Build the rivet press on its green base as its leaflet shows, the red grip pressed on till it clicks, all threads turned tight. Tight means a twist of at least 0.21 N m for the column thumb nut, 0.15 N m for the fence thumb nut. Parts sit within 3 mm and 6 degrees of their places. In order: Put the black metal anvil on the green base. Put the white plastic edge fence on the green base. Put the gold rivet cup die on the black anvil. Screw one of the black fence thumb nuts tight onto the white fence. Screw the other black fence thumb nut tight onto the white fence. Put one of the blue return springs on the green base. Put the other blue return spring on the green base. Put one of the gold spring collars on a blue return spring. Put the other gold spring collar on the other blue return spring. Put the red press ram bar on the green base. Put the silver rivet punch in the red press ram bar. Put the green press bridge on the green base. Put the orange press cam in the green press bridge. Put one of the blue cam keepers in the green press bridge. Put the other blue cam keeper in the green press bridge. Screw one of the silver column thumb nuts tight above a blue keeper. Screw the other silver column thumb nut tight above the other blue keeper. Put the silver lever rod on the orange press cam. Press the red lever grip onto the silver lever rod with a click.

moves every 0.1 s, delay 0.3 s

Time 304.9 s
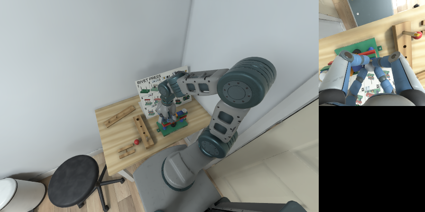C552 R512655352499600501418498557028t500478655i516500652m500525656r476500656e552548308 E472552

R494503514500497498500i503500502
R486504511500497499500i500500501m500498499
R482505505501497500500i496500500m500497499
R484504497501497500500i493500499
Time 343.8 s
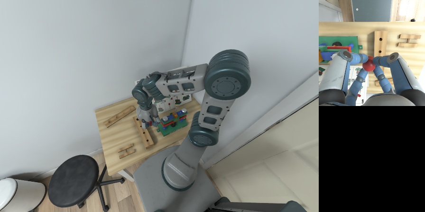C552 R490646344502600504406500533023t500474656i516500656m500517656r472500657e547547313 E472552

R540471520502500499500
R540471520
R540471520i465499474m499463472r541499473
R536474519
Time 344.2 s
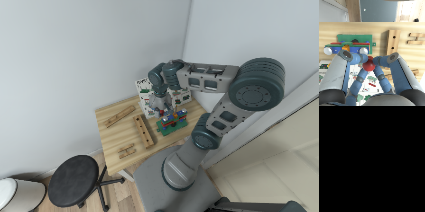C552 R507633352502600505405500533023t500474656i516500656m500517656r472500657e559548303 E472552

R530479516
R520489511
R511499506
R504502503501500500500t500525486i468499477m499466475r538499476
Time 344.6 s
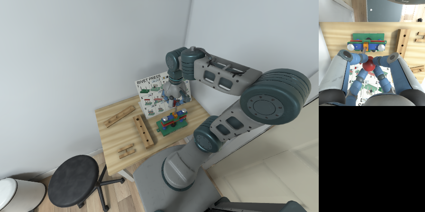C552 R522622359502600506405500533023t500474656i516500656m500517656r473500657e562548296 E472552

Rt500520490i475499484m499473482r531499482
Rt500519491i475499485m499473483r530499483
Ri475499485m499473483r530499483
Ri475499485m499473483r530499483
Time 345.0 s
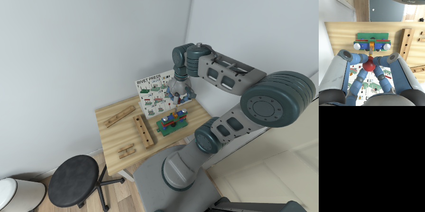C552 R525622360502600506406499533024t500474656i516500656m500517656r472500657e562548295 E472552

hold
R499501500i475499484m499473483r530499483
R499504500i475499485m499473483r531499483
R500508500i475499485m499473483r531499483
R500510500i475499485m499473483r531499483
R500510500i475499485m499473483r531499483
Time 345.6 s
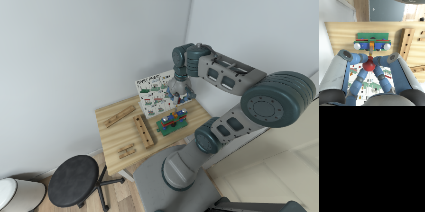C552 R525623360502600507406499533024t500474656i516500656m500517656r472500657e562548296 E472552

R500507500i475499485m499473483r531499483
Ri475499485m499473483r531499483
R500501500i475498485m498473483r531499483
R500500500i475498485m498473483r531499483
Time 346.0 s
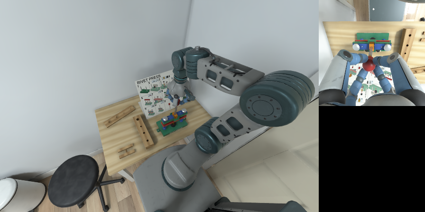C552 R525626360502600506406500533024t500474656i516500656m500517656r472500657e561548296 E472552

Ri475498485m498473483r531498483
Ri475498485m498473483r531498483
R500501500i475498485m498473483r531498483
R500502500i475498485m498473483r531498483
R500504500i475498485m498473483r531498483
R500505500i475498485m498473483r531498483
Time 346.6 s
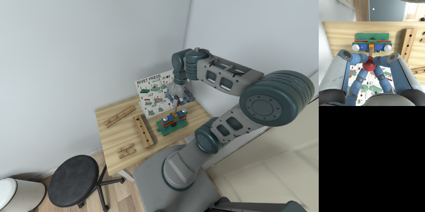C552 R525627360502600507406499533024t500474656i516500656m500517656r472500657e561548296 E472552

R500505500i475498485m498473483r531498483
R500504500i476498485m498473483r531498482
R500504500i476498485m498473483r531498482
R500505500i476498485m498473483r531498482
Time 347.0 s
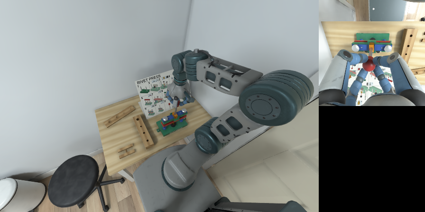C552 R525629360502600506405500533024t500474656i516500656m500517656r472500657e561548296 E472552

R500505500i476498485m498473483r531498482
R500504500i476498485m498473483r531498482
Ri476498485m498473483r531498482
R500502500t500521490i474498484m498472482r533498481
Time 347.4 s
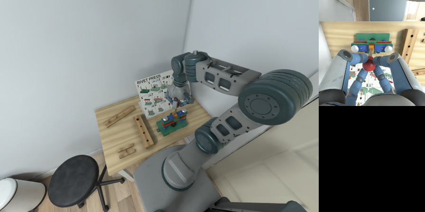C552 R525631360502600507406499533024t500474656i516500656m500517656r472500657e561548297 E472552

Rt500523488i470498480m498468478r536498477
Rt500526486i467498477m498465475r540498474
Rt500527485i465498475m498463473r541498472
R500503500i465498475m498463473r541498472
R500504500i466498475m498463473r541498472
R500506500i466498475m498464473r541498472
R500508500i466498475m498464473r541498472
R500509500i466498475m498464473r541498472
R500510500i464500472m500463471r540500474
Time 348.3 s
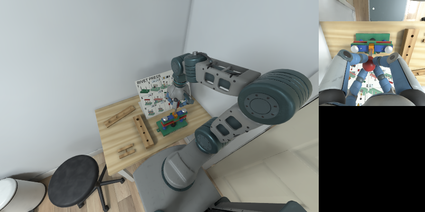C552 R525631361502600507406499533023t500474656i516500656m500517656r473500656e560548297 E472552

R501511500
R501511500
hold
hold
R501505500
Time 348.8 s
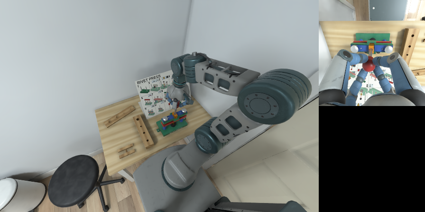C552 R525632361502600507406499533023t500474656i515500655m500516656r472500656e560548298 E472552

R501501500
R500501500
R500501500
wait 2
Rt500514494i480500488m500479488r522500490
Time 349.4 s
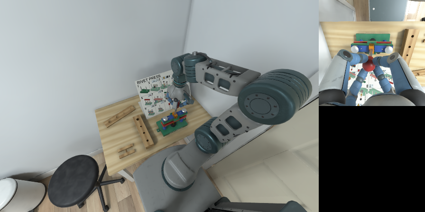C552 R525631360502600506406500533023t500474656i515500655m500516656r472500656e561548297 E472552

Rt500499500i500500501m500500501r500500499
Rt500498500i502500500m500502500r498500500
Rt500496500i504500500m500504500r496500500
Rt500490500i517500500m500517499r490500500
Rt500475501i535500500m500533500r475500500
Rt500475501i533500501m500532501r476500501
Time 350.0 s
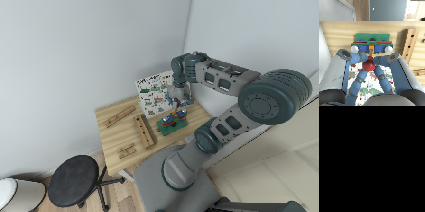C552 R525631360502600507406500533029t500471656i518500656m500519657r469500657e561548297 E472552

Rt500485500r486500500
Rt500496500i509500500m500509500
hold
hold
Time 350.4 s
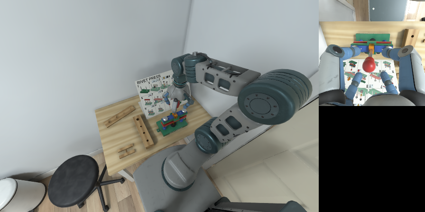C552 R525632360502600507406499533087t500446657i551500657m500551658r446500658e561548297 E472552

hold
R500494500
R500485500
R501476500
R504472499
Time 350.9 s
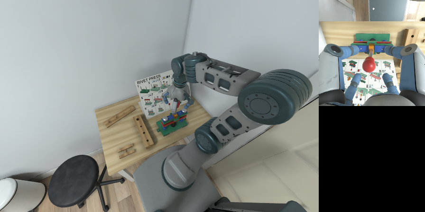C552 R525631360502600507406499533089t500446657i554500657m500554657r446500657e561548297 E472552

R514474494
R529480488
R541486483
R546491481e511501466
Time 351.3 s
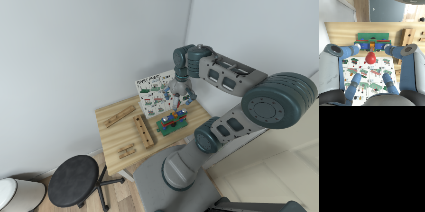C552 R529619359501600507405499533089t500446657i554500657m500554657r446500657e563549293 E472552

R540495483
R530498487
R518499494
hold
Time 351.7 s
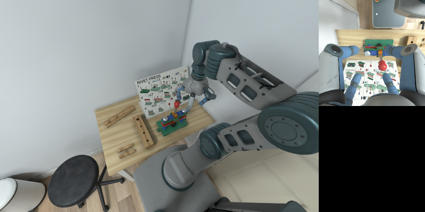C552 R544616352501600507405499533089t500446657i554500657m500554657r446500657e567550280 E472552

R502500499
hold
hold
hold
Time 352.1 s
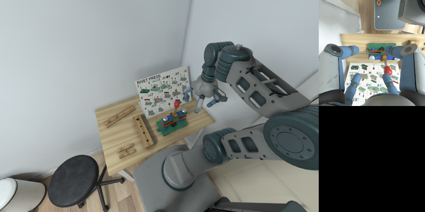C552 R549615350502600507405499533089t500446657i554500657m500554657r446500657e567550276 E472552

hold
hold
hold
hold
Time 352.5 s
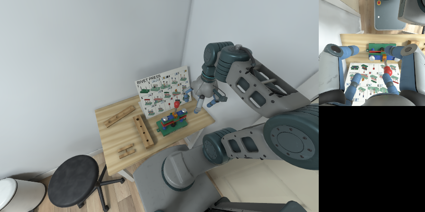C552 R549615350502600507406499533089t500446657i554500657m500554657r446500657e567550276 E472552

hold
hold
hold
hold
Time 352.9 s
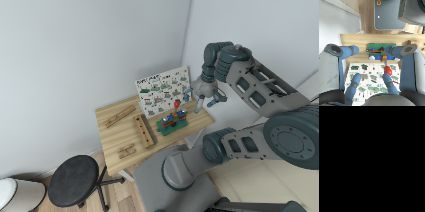C552 R549615350502600507406499533089t500446657i554500657m500554657r446500657e567550276 E472552

done
